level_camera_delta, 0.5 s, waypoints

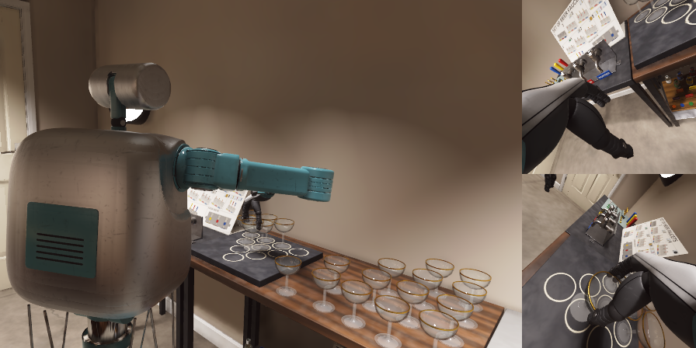R -16 401 1302, 0 100 0, -57 0 82, 76, tips 16 4 126, 21 96 127, 4 94 125. L -417 463 1247, 0 100 0, -22 0 -97, 88, tips 15 5 124, 21 -98 125, 4 -98 125. Base. Camera 555, 1 16 99, 100 -4 0

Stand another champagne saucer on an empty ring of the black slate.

R450512549500485500485t501521499i499487502m500493500 L500500500500500500500t500500500i500500500m500500500 B500500500
